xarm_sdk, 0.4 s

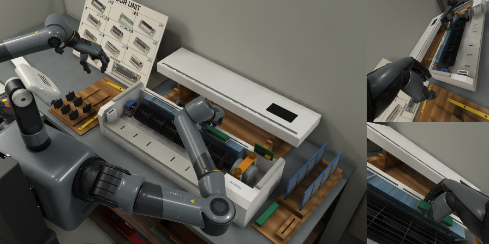R 565 -265 140, 5 12 -99, 99 -15 3, 17, tips 17 29 123, 25 63 124, 6 63 124, -14 43 56. L 514 210 255, 3 0 -100, -66 75 -2, 35, tips 17 -21 124, 26 -73 125, 6 -73 124, -13 -41 66. Base. Camera -378 -718 1165, 62 37 -69, 51 -86 0
right.set_servo_cartesian([564.9, -264.7, 140.3, 178.2, -7.3, 81.4])
right.set_gripper_position(152)
right.move_thumb(16.6, 29.0, 123.3)
right.move_index(24.9, 62.7, 124.5)
right.move_middle(5.6, 62.6, 123.8)
right.move_ring(-13.6, 43.0, 56.2)
left.set_servo_cartesian([514.0, 209.7, 255.4, -178.7, 1.4, -138.6])
left.set_gripper_position(313)
left.move_thumb(16.7, -20.7, 124.1)
left.move_index(25.9, -72.6, 124.8)
left.move_middle(5.6, -72.6, 124.4)
left.move_ring(-13.1, -40.5, 66.5)
base.move(0.0, 0.0, 0.0)

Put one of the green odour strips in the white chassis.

right.set_servo_cartesian([564.7, -265.5, 136.7, 178.7, -7.3, 81.2])
right.set_gripper_position(194)
right.move_thumb(16.5, 26.3, 123.7)
right.move_index(24.9, 64.9, 124.7)
right.move_middle(5.6, 65.8, 124.6)
right.move_ring(-13.4, 42.6, 56.5)
left.set_servo_cartesian([514.6, 209.3, 255.4, -178.7, 1.4, -138.6])
left.set_gripper_position(315)
left.move_thumb(17.2, -20.7, 123.6)
left.move_index(26.3, -72.8, 124.9)
left.move_middle(5.6, -73.4, 124.2)
left.move_ring(-13.2, -40.5, 66.6)
